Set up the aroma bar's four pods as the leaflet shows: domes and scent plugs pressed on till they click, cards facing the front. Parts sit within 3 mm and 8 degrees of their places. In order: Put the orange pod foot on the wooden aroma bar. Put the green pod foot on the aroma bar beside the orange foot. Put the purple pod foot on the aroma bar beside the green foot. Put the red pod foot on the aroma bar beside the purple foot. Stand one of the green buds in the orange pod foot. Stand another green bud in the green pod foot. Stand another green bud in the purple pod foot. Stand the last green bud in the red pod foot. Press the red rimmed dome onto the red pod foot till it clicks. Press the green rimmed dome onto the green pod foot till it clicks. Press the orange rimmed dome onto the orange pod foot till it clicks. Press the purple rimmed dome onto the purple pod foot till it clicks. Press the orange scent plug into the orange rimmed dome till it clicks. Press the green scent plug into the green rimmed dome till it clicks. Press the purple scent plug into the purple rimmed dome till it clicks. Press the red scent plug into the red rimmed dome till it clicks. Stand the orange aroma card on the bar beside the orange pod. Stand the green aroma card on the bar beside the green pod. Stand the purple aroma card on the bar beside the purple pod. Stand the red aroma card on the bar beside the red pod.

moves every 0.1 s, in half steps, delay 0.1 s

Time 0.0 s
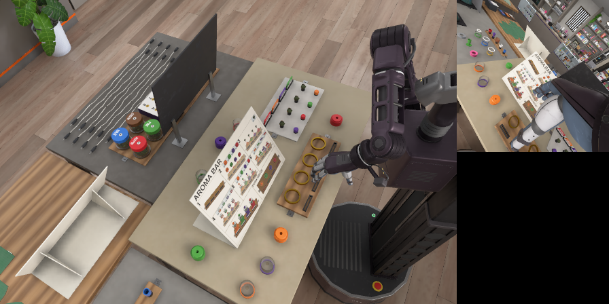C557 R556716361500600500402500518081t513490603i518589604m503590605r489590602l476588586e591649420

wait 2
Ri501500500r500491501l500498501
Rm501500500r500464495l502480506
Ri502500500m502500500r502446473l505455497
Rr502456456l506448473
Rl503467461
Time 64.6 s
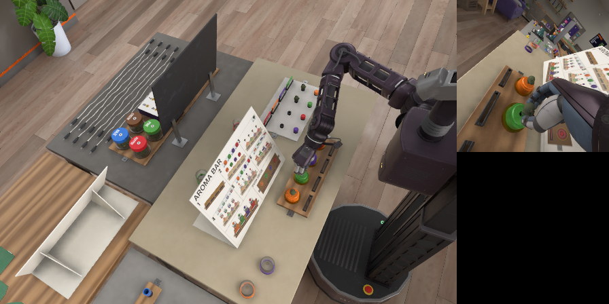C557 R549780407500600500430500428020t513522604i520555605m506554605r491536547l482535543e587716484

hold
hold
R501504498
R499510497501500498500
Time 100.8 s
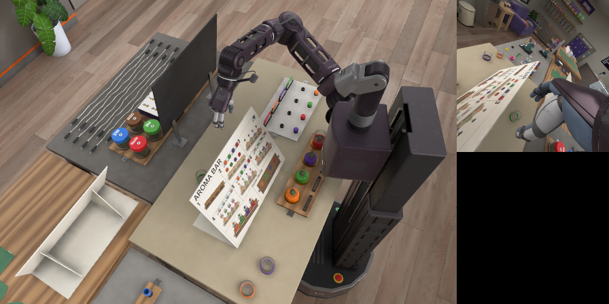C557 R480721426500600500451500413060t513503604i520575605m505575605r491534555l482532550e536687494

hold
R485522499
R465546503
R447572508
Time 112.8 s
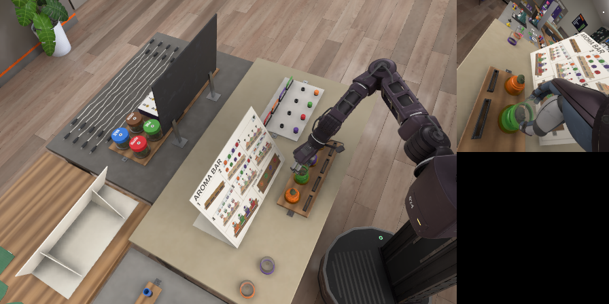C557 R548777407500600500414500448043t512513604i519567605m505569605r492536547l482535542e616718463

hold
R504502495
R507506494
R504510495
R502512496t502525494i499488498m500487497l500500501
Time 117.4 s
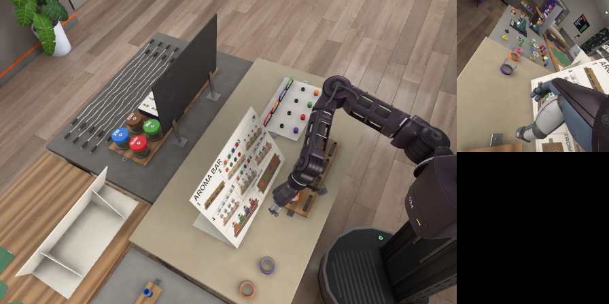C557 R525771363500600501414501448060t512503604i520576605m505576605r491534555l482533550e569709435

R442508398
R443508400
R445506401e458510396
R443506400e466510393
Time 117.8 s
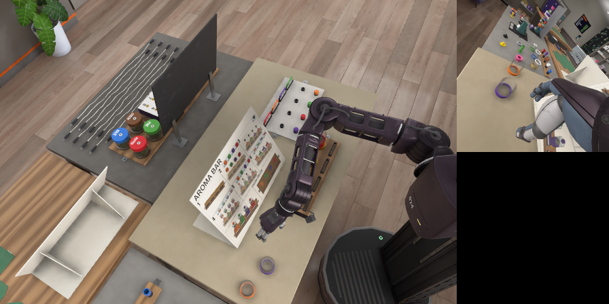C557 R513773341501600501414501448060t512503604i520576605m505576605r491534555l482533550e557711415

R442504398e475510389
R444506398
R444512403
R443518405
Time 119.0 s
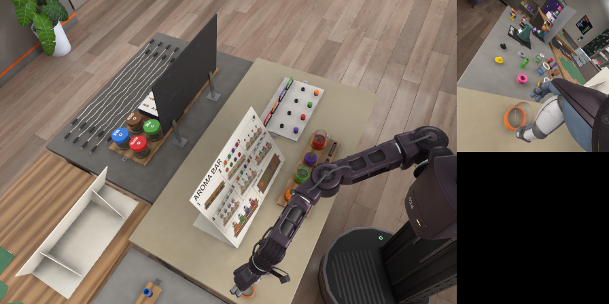C557 R493782303500600500414500448060t512503604i520576605m505576605r491534555l482533550e555728367

R502500501
hold
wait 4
R504498502
hold
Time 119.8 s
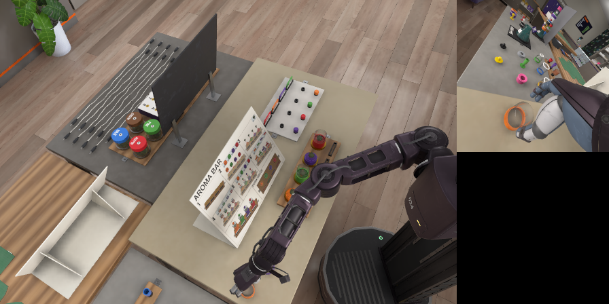C557 R492783304500600500414500448060t512503604i520576605m505576605r491534555l482533550e555728367

hold
hold
R500516500t500502500i500499500
R500532500t501511500i500495500m500496500
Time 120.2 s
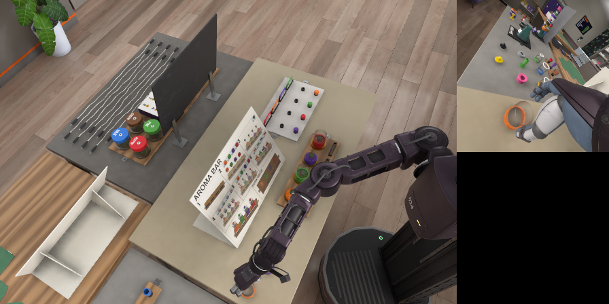C557 R493783304500600500414500448060t512503604i520576605m505576605r491534555l482533550e555728368

R500540500t500503500i500497500
R500534500t500513500i500493500m500493500r500500499
R503522499t500497500i501500500m500499500r500500501
Ri500501500
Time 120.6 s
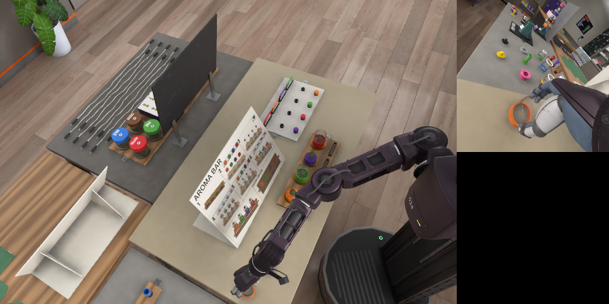C557 R492790304500600500414500448046t513512604i520570605m505571605r491534555l482533550e556732366

R503500499t500494500
Rt500504500i500495500m500495500
Rm500495500
Ri500495500m500495500
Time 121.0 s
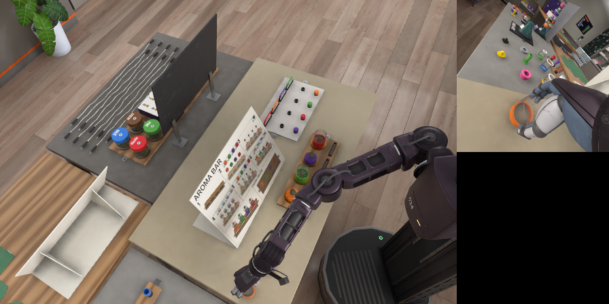C557 R492791304500600500414500448048t513509604i520570605m505569605r491534556l482533550e556733366

Rt500508500i500497500r500500499
Rt502527494i499488498m500489497r500500498l501500499
Rt504542485i498479496m500480494l501500498
Rt504543483i498477495m500479493r500500498
Rt504539485m499479493r500500498l501500498
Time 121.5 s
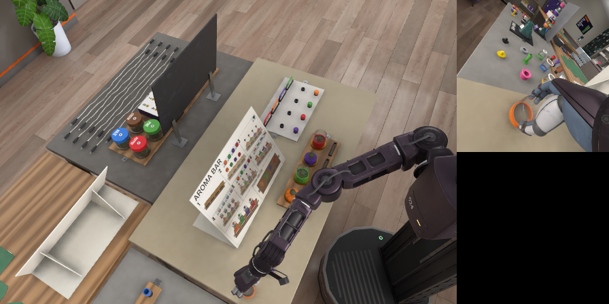C557 R492791304500600500414500448042t513513604i520568605m505567605r491534554l482533548e556733366

Rt503533489i498481496m499482495r500500498l501500498
Rt502525494i498485498m500486497r500500498
Rt502518497i498489499m500490498r500500498l500500498
Rt501513498i499492499m500493499r500500498l500500498
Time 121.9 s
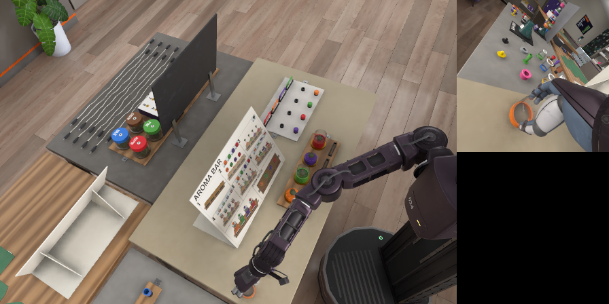C557 R492791304500600500414500448042t513513605i520568605m505567605r492534552l483533546e556733366

R504486502t501508499i499494500m500495499r500500498
R505460504t501507499i499495499m501496499r500500498
R507440523t501509499r500501499l500501499
R515432553t501515498i499492499m500493499r500501499
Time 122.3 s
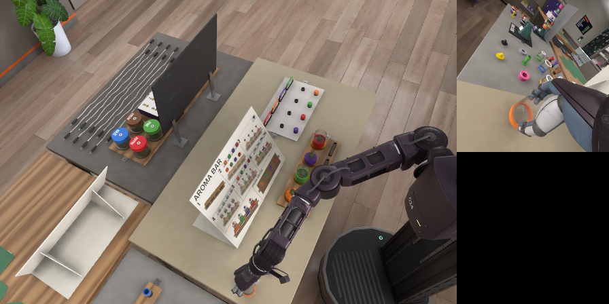C557 R493786305500600500414500448044t513511605i520568605m505567605r492534549l482533545e555731368

R523442582t501524495i499488499m500489498
R528460600t502530492i499485498m499486496r500501499e496468626
R532478606l500501499e506476622
R533484608t502527494i499486498m500487497r500501499e515484618
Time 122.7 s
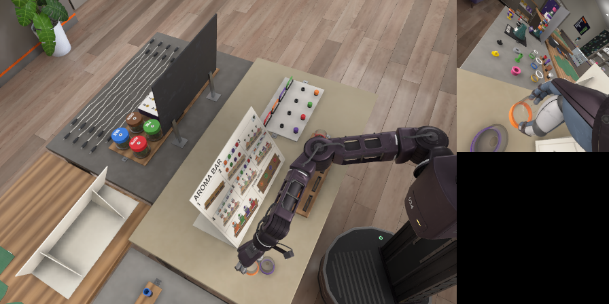C557 R497776322499600500414499448042t513512604i520567605m505567605r492535549l482534544e552724388

R538486606t502524495i499487498m500489497r500501499e524486613
R542486604t501520496i499489499m500491498e534486611
R548486600t501515498i499492499m500493499r500501499e541486606
R553486598t501512498i499494499m500495499
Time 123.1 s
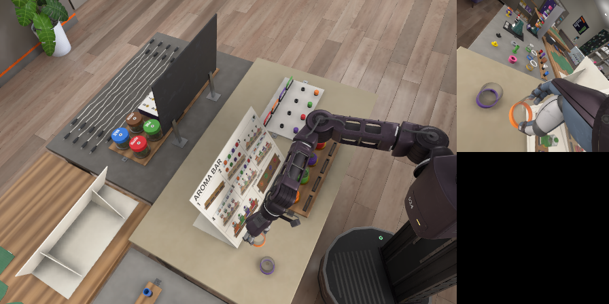C557 R504773344499600500414499448043t513512605i520567605m505567605r492536548l482535543e556721412

R559484594t501510499i499495499m501496499
R566484589
R573486585t501515498i499492500m500493499
R578486583t501522496i499489499m500490498r500499500
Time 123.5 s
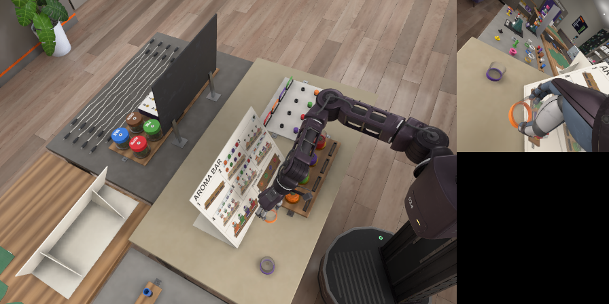C557 R516770363499600500414499448044t513511605i520568605m506567605r492537547l482535543e567719432

R579488581t502527494i499486498m500488497
R580490580t502526494m500488497
R575504571t502524495i499487498r499500500
R561526558t502522495i498488498m499489497
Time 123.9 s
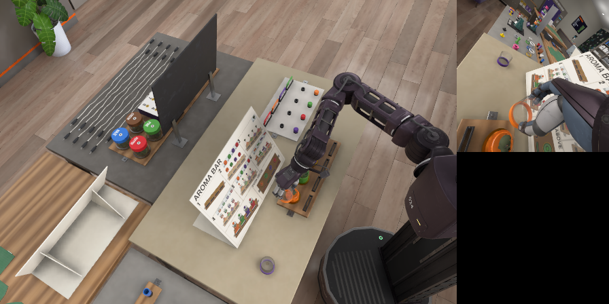C557 R531767381499600500414499448042t513512605i521567605m506567605r492536547l482535543e584718449

R541544539t501520496i498489499m499491498
R518546517t501518497i499491499m500492498e522510510
R505534503t501517497e504504502
R499518497501500498500t501516498i499491499m500493499
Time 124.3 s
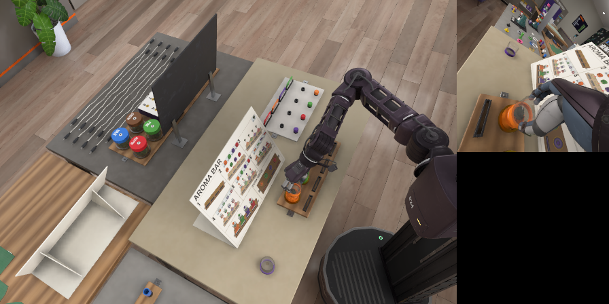C557 R538776388499600500414500448043t513512605i520567605m505567605r491536547l482535543e594720455

Rt501515498i499492499
hold
Rt501516497
Rt501518497i499491499m500492498
Rt501519497i499490499
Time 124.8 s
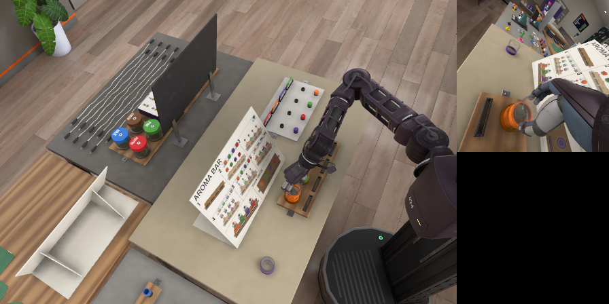C557 R538777388500600500414500448043t513511605i520567605m505567605r491536547l482535543e594720455

Rt501520497i499489499m500491498
Rt501521496
hold
Rt502520496
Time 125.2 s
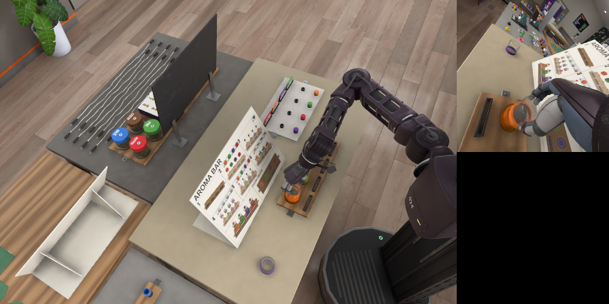C557 R538777388500600500414500448043t513512605i520567606m505567605r491536547l482535543e594720455

hold
R500500496t502519497i499490499
hold
Rt501517497m500492498
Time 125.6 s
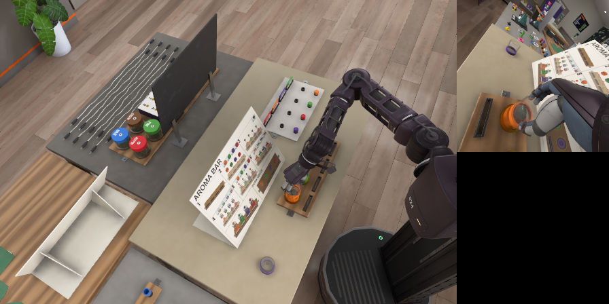C557 R538777387500600500414500448043t513512605i520567606m505567605r491536547l482535543e594720455

hold
Rt500516497i499491498
Ri499491499
R499502497499500502500t501517497
R497506496497500501500t501520497i499490499m501492498
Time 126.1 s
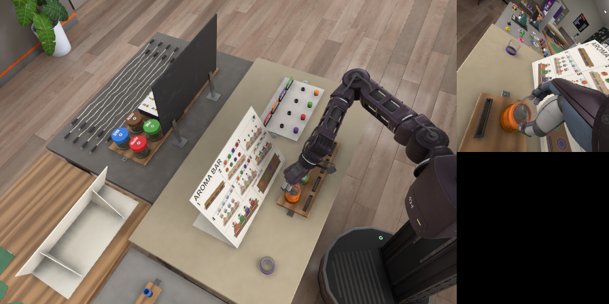C557 R538777387500600500414500448043t512511604i520567605m505566605r491536547l482535543e594720455

R499508497t502522496i499489498m500491498
R499510497t502527494i499486498m500488497
R501510498t504540486i498479495m500481494
R501510498t505547479i497475493m500477491
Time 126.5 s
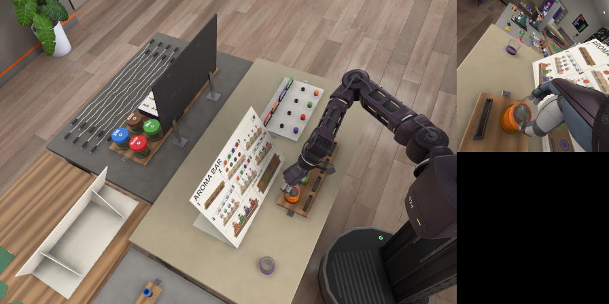C557 R537779387500600499414499448042t512512604i520567605m505566605r491536547l482535543e593721455

R501510498t506548478i497474492m499476491
R501510498
R501512498
R501516498
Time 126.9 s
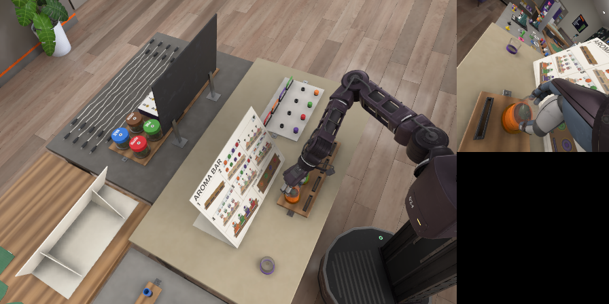C557 R537780387499600499414499448041t512513604i519567605m504566605r491536547l482535543e593721455

R501520498
R501522498
R500522500
R500518500
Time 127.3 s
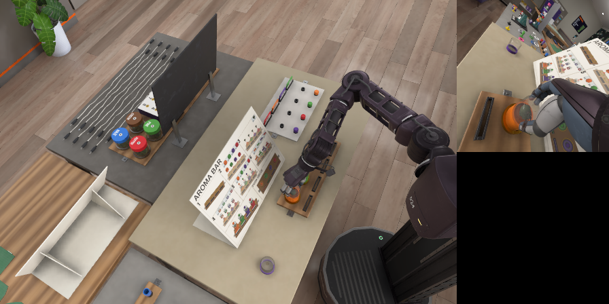C557 R537781387499600499415498448041t512513604i519567605m504566605r491536547l482535543e593722455

R500508500
R501498498
R501498498
hold
hold
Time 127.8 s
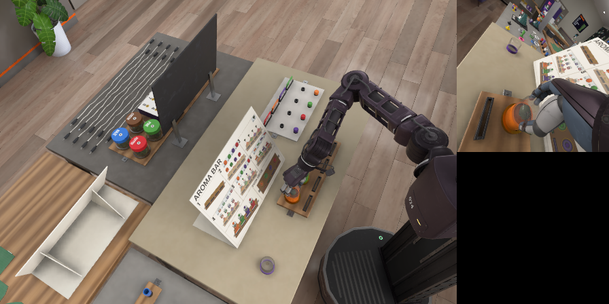C557 R537781387500600499414499448041t512513604i519567605m504566605r491536547l482535543e593722455

Rt502527493i499487498m501488497
Rt499500500i500499500m500499500
Rt500498500i500502500m500502500
Rt500496500i500504500m499504500
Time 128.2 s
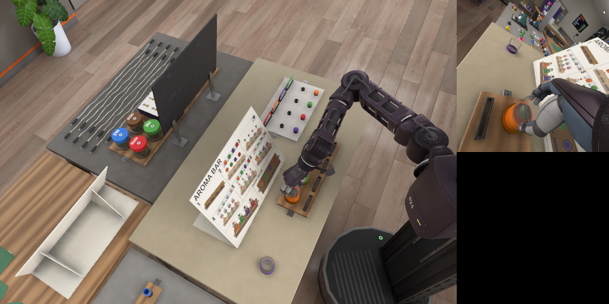C557 R537781387500600499414499448044t512510605i519568605m504567605r491536547l482535543e593722455

Rt501490499i500509500m500509500r500500501l500500501
Rt501492499i500509500m501509500r500499504l500500503
Rt500497500i500503500m501503500r500499503l500499503
Rt500502500i500497500m501498500r500499505l501498504
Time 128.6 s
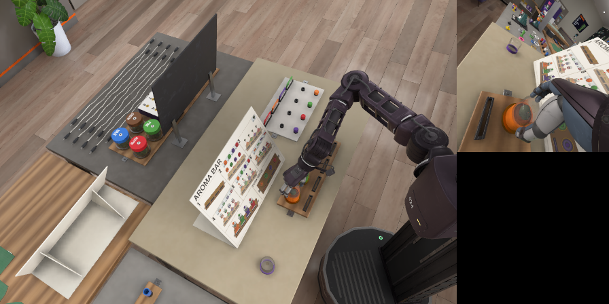C557 R537781387500600499414499448061t513502604i519577605m504576605r491535550l482535545e593722455

Rr500499504l500499503
Rt500502500r500499504
R501486498t500501500r500500502l500500501
R501462498l501500501
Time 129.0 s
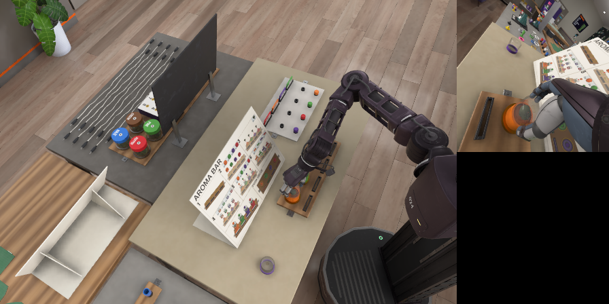C557 R537781387500600499414499448055t513505604i519573605m505573605r491534554l481534548e593722455

R493446481500502500500t500498500i500503500m500503500
R480444453500506500500r500500501
R468460423503508499500l500500501e424488455
R457484403503510499500e404496432
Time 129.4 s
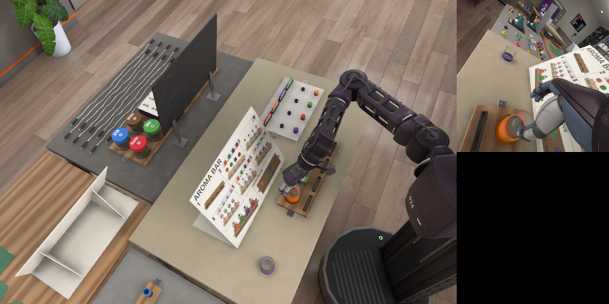C557 R535770381500600499413499451059t513504604i519575605m505575605r491534555l482534549e590719453

R454504392500512500500l500499501e400500417
R454512392499514502500e409512411
R455512393501514503500e417512403
R455510393500512500500
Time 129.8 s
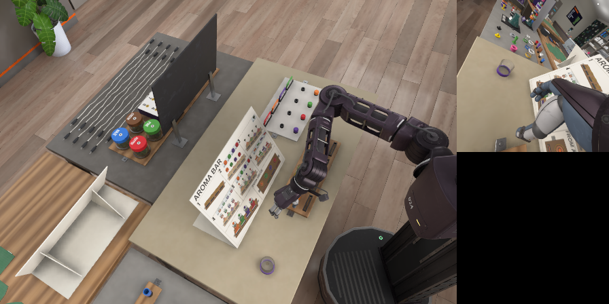C557 R526771360500600500409500458060t513503604i519576605m505576605r491534556l482533550e570719437

R455512393500512500500
R454510392499512502500
R455516393501512503500
R456526395501514503500
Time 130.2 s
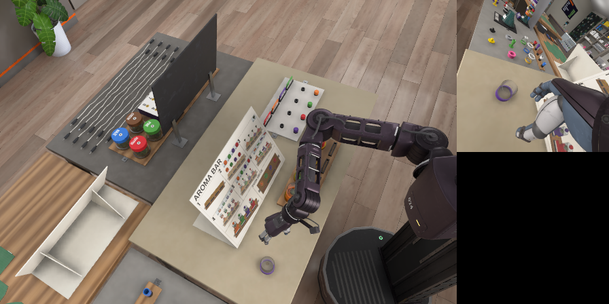C557 R516773338501600500406500466060t513503604i519576605m505576605r491534556l482533550e557722414

R467534416499512502500e481522405
R481542451e493522444
R491536481
R498522495
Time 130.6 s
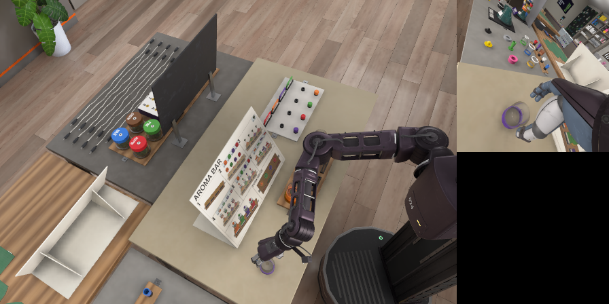C557 R510781323501600500404501473060t513503604i519576605m505576605r491534556l482533550e553726395

hold
R501502498
hold
hold
